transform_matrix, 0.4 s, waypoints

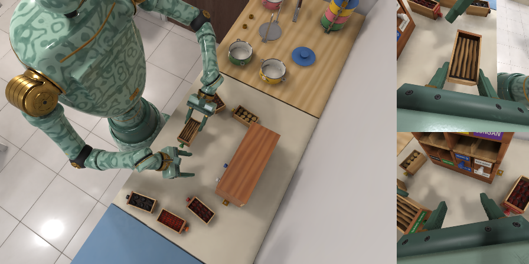R 491 -130 128, 56 43 -71, 61 -79 0, 72. L 416 28 117, 1 -73 -68, -100 0 -1, 56. Base. Camera 656 -298 1090, -20 30 -93, 86 51 -2
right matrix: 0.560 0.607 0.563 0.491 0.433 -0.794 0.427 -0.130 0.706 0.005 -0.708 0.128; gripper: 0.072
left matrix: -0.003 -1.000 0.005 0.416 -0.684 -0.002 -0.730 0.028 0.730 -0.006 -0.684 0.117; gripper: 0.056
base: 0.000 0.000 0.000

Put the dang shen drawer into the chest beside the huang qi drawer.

right matrix: 0.322 0.889 0.326 0.455 0.629 -0.458 0.628 -0.124 0.707 0.002 -0.707 0.125
left matrix: -0.002 -1.000 0.005 0.416 -0.683 -0.002 -0.730 0.028 0.730 -0.005 -0.683 0.117; gripper: 0.045
